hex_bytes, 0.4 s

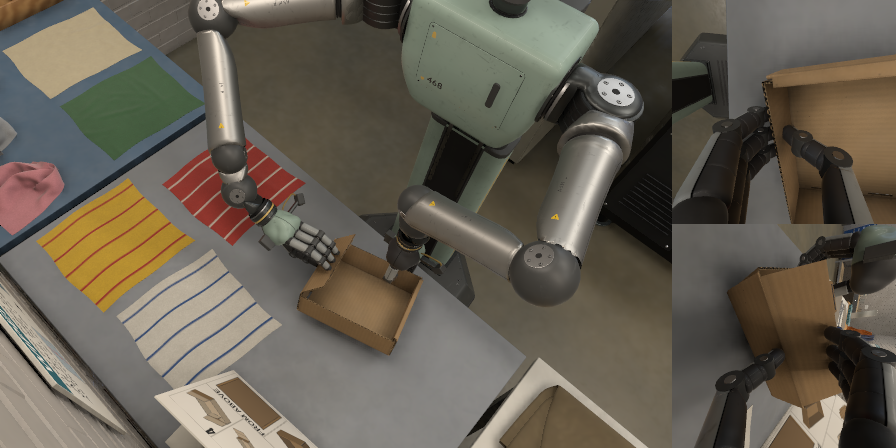R 46 1112 553, 73 55 -41, 48 -84 -26, 47, tips 0 -8 144, 23 53 147, 0 57 147, -23 61 147. L 239 1158 550, -2 100 -4, -62 -4 -79, 0, tips 0 6 142, 23 -12 147, 0 -8 147, -23 -4 145. Base. Camera 1202, 7 86 50, 100 -8 0

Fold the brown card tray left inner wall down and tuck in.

7D978084F9C98627BE9B68006C880D8007088008006D480080062B7E5800800800800800800FFF800800800800800800800800800800800800800800800
